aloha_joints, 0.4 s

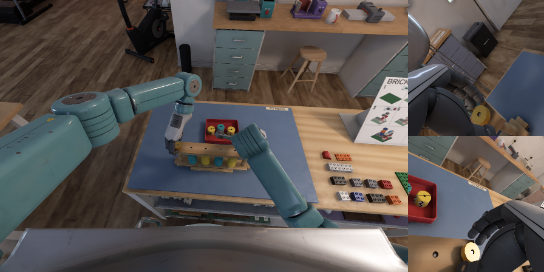R joints 11 8 -33 115 -25 -106 65, 401 -165 157, 0 0 -100, 75 -66 0, 37, tips 15 21 124, 24 72 125, 6 73 125. L joints 70 3 -88 49 91 -109 -151, 423 99 159, -1 0 -100, 95 -33 -1, 38, tips 16 -20 124, 23 -72 126, 6 -75 125. Torso joints 442. Base. Head 0 56. Camera 102 0 687, 56 0 -83, 0 -100 0
[1.229, 0.059, -1.543, 0.857, 1.583, -1.898, -2.631, 0.40, 0.016, -0.020, 0.124, 0.023, -0.072, 0.126, 0.006, -0.075, 0.125, 0.194, 0.133, -0.584, 2.008, -0.444, -1.845, 1.134, 0.38, 0.015, 0.021, 0.124, 0.024, 0.072, 0.125, 0.006, 0.073, 0.125, 0.442, 0.000, 0.000, 0.000, -0.001, 0.977]

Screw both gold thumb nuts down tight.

[1.300, 0.142, -1.569, 0.971, 1.728, -1.882, -2.474, 0.70, 0.015, -0.003, 0.124, 0.024, -0.091, 0.126, 0.006, -0.090, 0.125, 0.224, 0.173, -0.568, 2.112, -0.374, -1.896, 1.029, 0.71, 0.015, 0.002, 0.124, 0.024, 0.091, 0.125, 0.006, 0.091, 0.125, 0.442, 0.000, 0.000, 0.000, -0.003, 0.977]
